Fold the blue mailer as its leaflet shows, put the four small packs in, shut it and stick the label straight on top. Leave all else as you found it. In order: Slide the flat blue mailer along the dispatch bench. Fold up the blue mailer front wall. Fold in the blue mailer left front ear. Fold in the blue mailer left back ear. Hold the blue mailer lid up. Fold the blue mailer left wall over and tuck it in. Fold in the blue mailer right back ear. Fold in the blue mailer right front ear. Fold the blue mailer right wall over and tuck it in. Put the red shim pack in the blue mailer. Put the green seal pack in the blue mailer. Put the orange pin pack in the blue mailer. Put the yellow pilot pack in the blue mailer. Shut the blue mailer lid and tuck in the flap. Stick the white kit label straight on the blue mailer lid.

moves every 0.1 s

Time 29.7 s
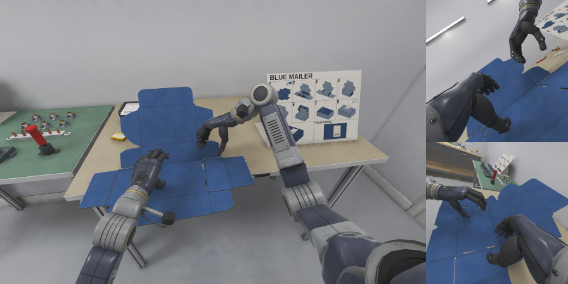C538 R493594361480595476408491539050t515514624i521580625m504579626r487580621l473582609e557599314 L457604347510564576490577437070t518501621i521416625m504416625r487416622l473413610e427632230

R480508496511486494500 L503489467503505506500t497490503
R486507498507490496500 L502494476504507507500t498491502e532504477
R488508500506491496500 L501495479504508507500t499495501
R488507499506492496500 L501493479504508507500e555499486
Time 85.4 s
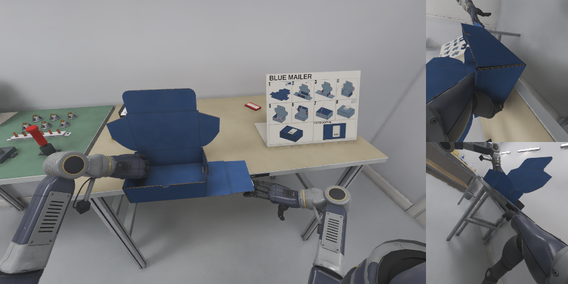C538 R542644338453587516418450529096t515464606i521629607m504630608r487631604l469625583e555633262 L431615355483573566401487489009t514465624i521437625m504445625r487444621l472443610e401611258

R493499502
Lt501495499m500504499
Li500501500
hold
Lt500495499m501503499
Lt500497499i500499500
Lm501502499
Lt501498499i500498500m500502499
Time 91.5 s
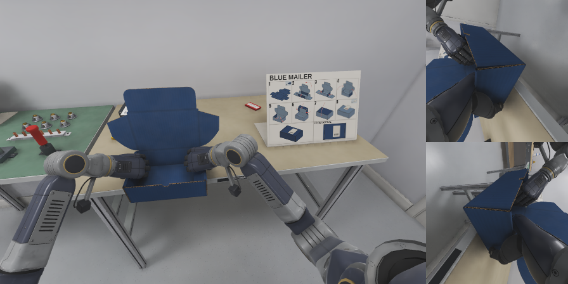C538 R487613361499573568401511487035t516527623i521581626m504573625r488573622l473575609e563616297 L431616355483574565402487488008t514465624i521439624m505445625r487446621l472443610e401611258

R504498501t501508498i500493499m501494499r500499500
R505497501t500507499i500494499m500493499r500497500l500497500 Lt500494499i500499501m500503499
R506496501t500507498i500494499m500492498r500497500l500497500
R504496501t500507498i500495499m500491498r500497500l500497500 L500504499t500495499i500498501
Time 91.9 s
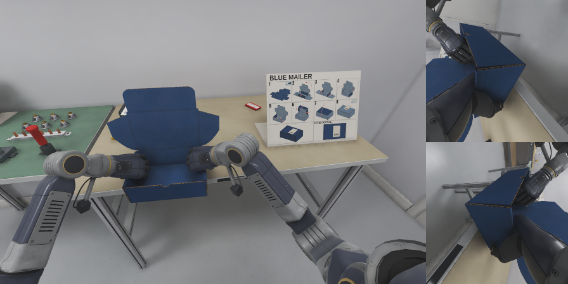C538 R488612361500573569401512488024t516534622i521576625m504570625r488570622l473572609e564615298 L431615355483574566401487489008t514465625i521438625m504444625r487445621l472443610e401611258

R502496501t500506499i500494500m500490498 L500502499t500497499m500503499
Rt500507498i500494499r500498500l500498500 L500500500t500498499i500498500
R502499501t500509498i500493499m500489497r500498500 L499498500t501499499m500502499
R500499508t500511497i500492499m500489497r500498500l500498500 L498498507i500498500
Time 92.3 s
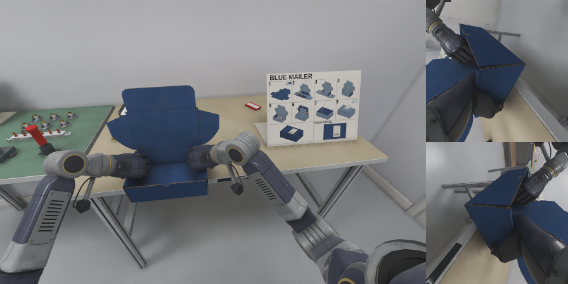C538 R488612362500573569401512488022t516534623i521574625m504569626r488567622l473569609e564615298 L431615355483573566401487489010t514465624i521436625m504443626r487445622l472443610e401611258

R499500517t501512496m501488496r500498500l500498500 L496499515501499500500
R498501521500500500500t501514495i500492498 L495499519t500496499i500501500m500505498
R498501522t501516495i500491498m501487496r500498500l500498500 L495499520501499500500t500492498i500504499m500506497r501502499
R498500523500499500500t501516494i500490498r500499500 L495499520t500491498m500507497
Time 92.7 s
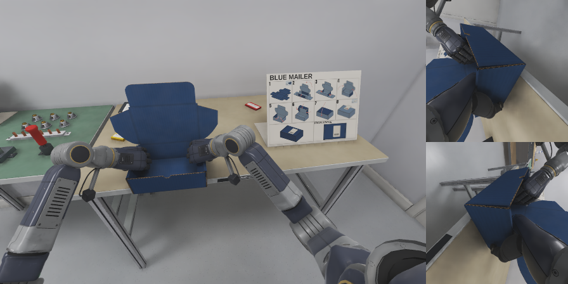C538 R487612371500573569402512487021t516535623i521573625m504568626r488565622l473567609e563612302 L430615364482573566402487488008t514464624i521438625m504444626r487445622l472443610e401607263

R498500523t501517494 L496500520501499500500t500492498
R497501522t501518493i500490498m500486495 L495500520t500494499m500505498
R497501522501499500500e497488512 L495499520501499500500t500496499i500499500
R498500522t501521492i500488498m501485495r500499500 L496499519t500497499m500504498r500501500
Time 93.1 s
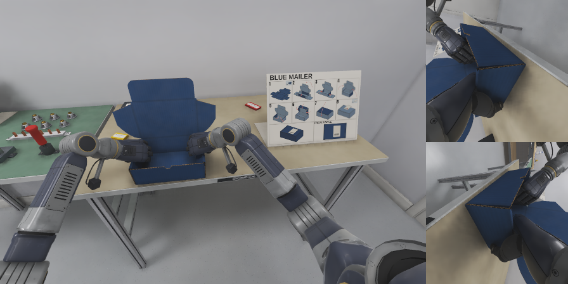C538 R485613381499573569402512485020t516535623i521573625m503568626r488565622l473567609e561607306 L428615373481573565402487486008t514464624i521439624m504444626r488445622l472443610e402603269

R498500521 L496499518t500498499i500497501
R499500513500500500500t501522491i500487497m501484494l500499500 L497499511t500499500m501503499
R500500504t501523490i500487497m500484494r500499500l500498500
Lm501504498
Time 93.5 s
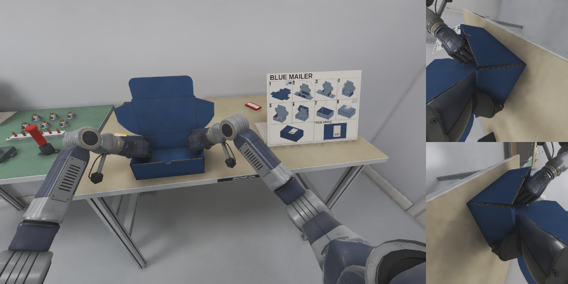C538 R485613386499573569402512485012t516539622i521568624m504564625r488564622l473566609e560604309 L427615377481573565402487486010t514465625i521437625m504444626r488445622l472443610e403600272

L500500499m500503499
Rt502519492i499490497m501487495r500498500l500498500 Lt500498499i500499500m500502499
Rt501512495i499496499m501490496r500497500l500498500 L501500500
R498500498t501511496i500497499 Lt500498499
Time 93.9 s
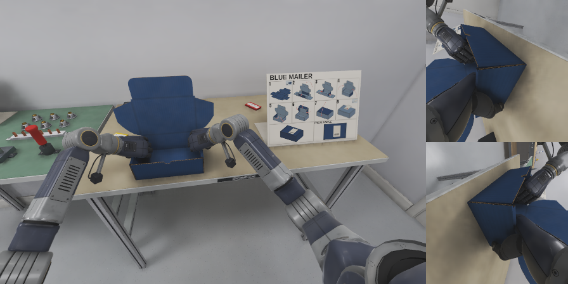C538 R485613386499573569402512485004t515541621i521562623m504560624r488562622l473564609e560604309 L427615377481573566402487486011t515466625i521436625m504445625r488446622l472443610e403600273

R499503498t501515494i500496499m501490496 L501500499501499500500t500497499
R499506497t502518492i500494498m501489495 Lt500495499i500501500m500502499
R499508497500501500500t502520491 Lt499493498i500502500
R499511497t503521491i500493498m500488495r500499500l500498500 Lt499492498m500503499
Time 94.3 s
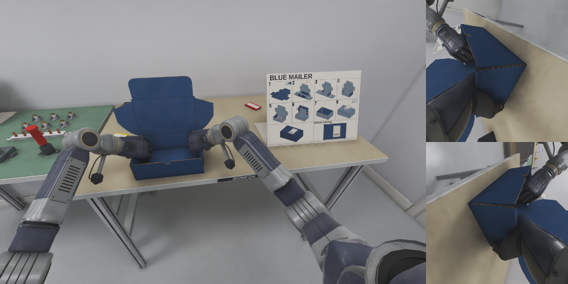C538 R485614386499572569402512487004t514541622i521561623m505560624r488560622l473563609e560605309 L427615377481573566402487485010t515466624i521437625m504445625r488446622l472443610e403600273

R499513496 Lt499493498
R499514496t504523489m500490497 Lt499494499
Rt505522490 Lt498496499i500499500m500502499
Rt505521490i500495498m501491497
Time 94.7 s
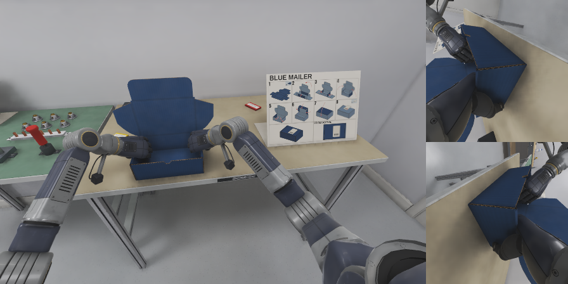C538 R485614386499573569401511487004t513541622i521561623m504559625r488560622l473561609e559605309 L427615378481573566402487485010t515466625i521437625m504445625r488446622l472443610e403600273

R499514497t505520492 Lt499497499m500501499
Rt505519492i500496499m501492497 Li500499500
R500512497t503511496i500498499m500495498 Lt500498500m500501500
R500509497t500501500i500499500m500499500 Lt500499500i500501500m500501500
R500506497t500499500i500501500m500501500r500502500l500502500 Lt500501500i500499500m500499500r500498500l500498500
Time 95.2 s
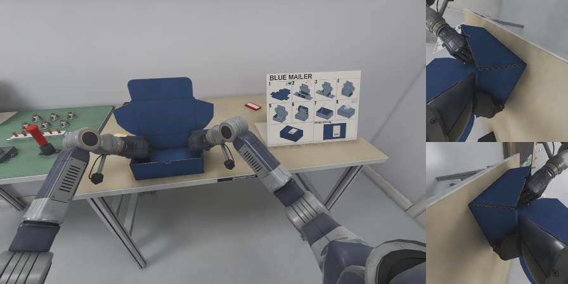C538 R485614386499573568402511487006t512540622i521561623m504560625r488560622l473561609e559605309 L427615378481573566402487485011t515467625i521436625m504445626r488446622l472443610e403600273

R500503498t501498500i500503500m500503500r500503500l500503500 Lt500502500i500497500m500497500r500497500l500497500
R500501499t501498499i500505500m500504499r500505500l500505500 Lt500504500i500495500m500495500r500495500l500495500
R500500499502500500500t501491500i500509501m500509500r500509500l500509500 Lt500508499i500493500m500489500r500489500l500490500
R501493494499501502500t502480501i500516502m500513500r500515500l500512500 L500492495498500498500t500517499i500485501m500486500r500485500l501486500
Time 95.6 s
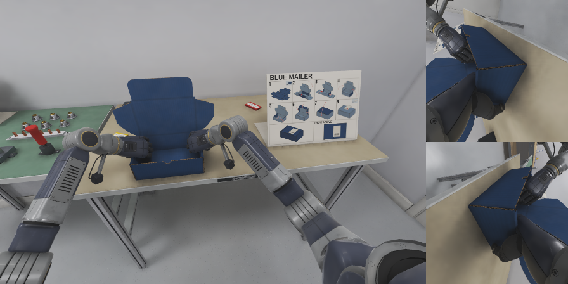C538 R484614385500573568402512486015t513535622i521566623m504564625r488565622l473566609e559605309 L427615377481573566402487485020t515471625i521432625m504440625r488440622l472437610e403600272

R504479485492501505500t502481502i500513502m500513501l500512500 L499477485493499493500t500518498i500488500m500488499l500488500e492488503
R505467479484503507500t502488501i500506501m500508500l500509500 L500466478487497489500t500512499i500494500m500489500r500490500l501489500e490480506
R503465477477506508500t501496501 L501465476480493486500t500502500i500501500m500493500r500492500l500493499e493474512
R499464482474509507500 L503464482476491486500t500497501
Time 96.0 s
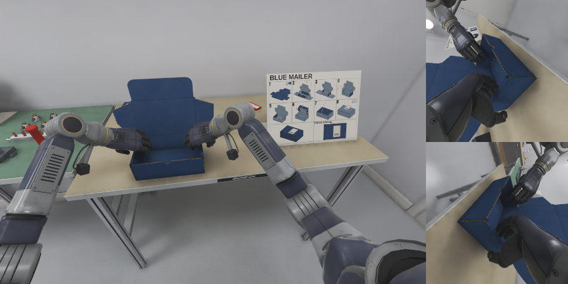C538 R486603376495586550400500490044t515517624i521577625m504576625r488577622l473579609e559600312 L427603369490586550402499482049t515487624i521421625m504425625r488425622l473423610e400593275

R496459491475510504500 L505459492477490489500i500502500r500497500
R496455497482509501500 L505455498482491494500l500499500
R498455499491505500500 L503454499491495497500
R500463498 L501462498
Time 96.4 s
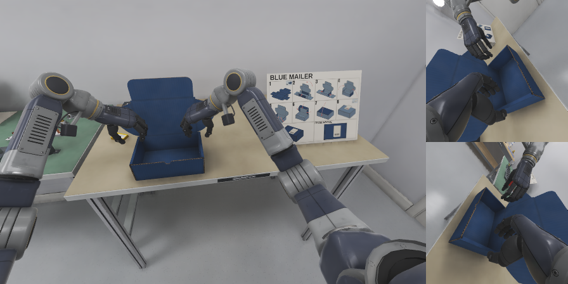C538 R484587373496596526400496503045t515517625i521577625m504577625r488577622l473579609e553585321 L429587366496597525405504470045t515483624i521423625m504423625r488423622l472421609e402576284

R501481498 L501481498
hold
R500501500
hold
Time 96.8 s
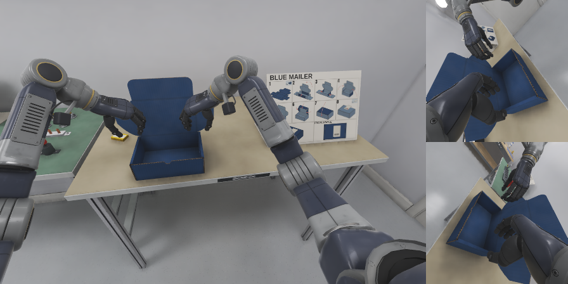C538 R484580373496597525400495503045t515517625i521577625m504577625r488577622l473579609e553582322 L429580366496597525405504469045t515483624i521423625m504423625r488423622l472420609e402573285

hold
hold
R501499498 L500499498
L500499498
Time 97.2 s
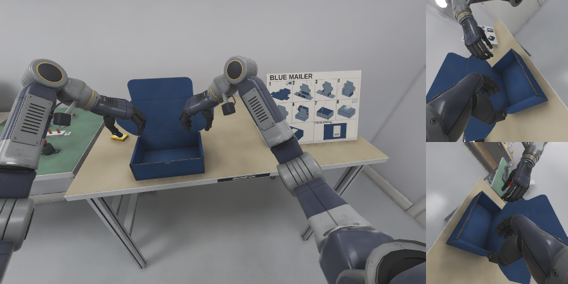C538 R484580373496597525400496503045t515517625i521577625m504577625r488577622l473579609e553582322 L429580366496597525405504470045t515483624i521423625m504423625r488423622l472420609e402573285

hold
hold
Re502496501 L500498498
R501496499e502493501 L501495498e499493500
R501490499e500490500 L501490499e499488500
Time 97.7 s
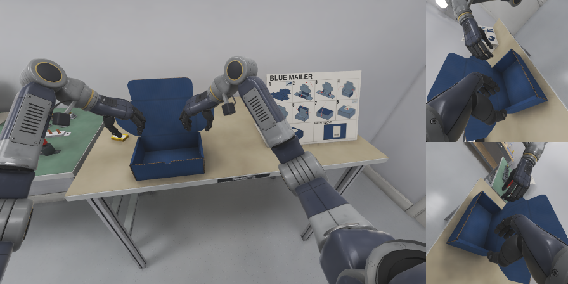C538 R485581373497597525400496503045t515517625i521577625m504577625r488577622l473579609e554581322 L430580365496597525405504470045t515483624i521423625m504423625r488423622l472420609e401573284

R500485498e499486500 L500486499e501485501
R500481498e499481500 L500482499e501481501
R500477499e499477501 L501477498e501477501
R501473499e498475502 L500473498e502475502
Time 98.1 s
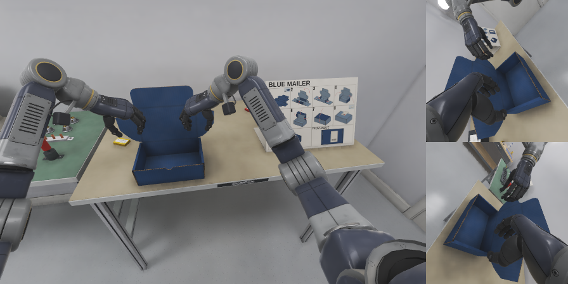C538 R484580373497597525400496503045t515517625i521577625m504577625r488577622l473579609e554580322 L429580366496597525405504470045t515483624i521423625m504423625r488423622l472420609e401571284

R501475499e498476501 L500475499e502476502
R500476499e498477501 L501477499e502476502
R500478499e499478500 L501478499e501477501
R500479499e499479500 L500478499e501478501
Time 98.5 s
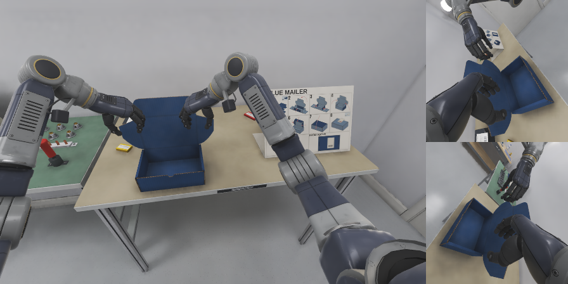C538 R484578373496597525400495503045t515517625i521577625m504577625r488577622l473579609e553580322 L430578366496597525405504470045t515483624i521423625m504423625r488423622l472420609e401571285

R501481499e499480500 L500480498e501479501
R501478498e499478500 L500478498e501478501
R500477498e499477501 L500477499e501476501
R500479499e499479501 L501479499e501478501
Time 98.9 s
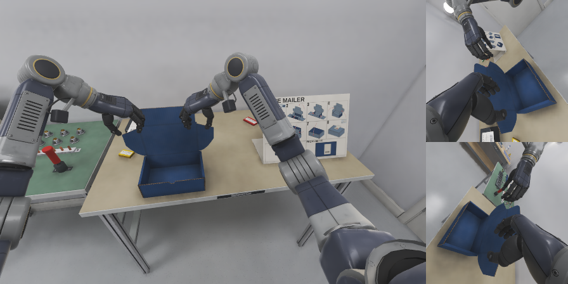C538 R484578373496597525400496503045t515517625i521577625m504577625r488577622l473579609e553580322 L429578365496597525405504470045t515483624i521423625m504423625r488423622l472420609e401571285

R501481499e499481500 L501481498e502481501
R501479499e499479500 L500479498e502479501
R500479499e499478500 L501478499e501477501
R500479498e499479500 L501479499e501478501
